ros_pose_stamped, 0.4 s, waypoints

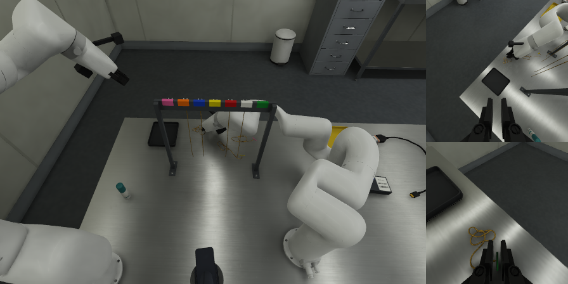R 638 -59 29, 51 40 -76, 61 -79 0, 11. L 566 231 378, 28 -44 -85, -85 -53 0, 13. Camera -85 -9 802, 62 -7 -78, -11 -99 0
right_pose: {position: {x: 0.6379, y: -0.0590, z: 0.0289}, orientation: {x: -0.888, y: -0.305, z: -0.327, w: 0.112}}
right_gripper: {position: 0.0113}
left_pose: {position: {x: 0.5657, y: 0.2307, z: 0.3779}, orientation: {x: 0.841, y: -0.466, z: 0.239, w: 0.131}}
left_gripper: {position: 0.0130}

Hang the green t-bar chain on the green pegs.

right_pose: {position: {x: 0.6375, y: -0.0587, z: 0.0249}, orientation: {x: -0.888, y: -0.304, z: -0.325, w: 0.112}}
right_gripper: {position: 0.0000}
left_pose: {position: {x: 0.5658, y: 0.2306, z: 0.3779}, orientation: {x: 0.841, y: -0.467, z: 0.239, w: 0.131}}
